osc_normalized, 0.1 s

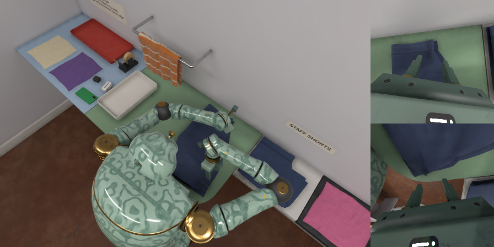R 354 -146 107, -16 -19 -97, 99 -5 -15, 50. L 629 -50 109, 55 5 -83, -30 -92 -26, 50. Base. Camera 18 -254 1129, 40 32 -86, 62 -79 -1

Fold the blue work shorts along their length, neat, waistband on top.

[0.024, 0.007, 0.015, 0.018, -0.014, 0.001, 0.10, -0.040, 0.043, 0.028, -0.006, 0.050, -0.081, 0.09, 0.000, 0.000, 0.000]
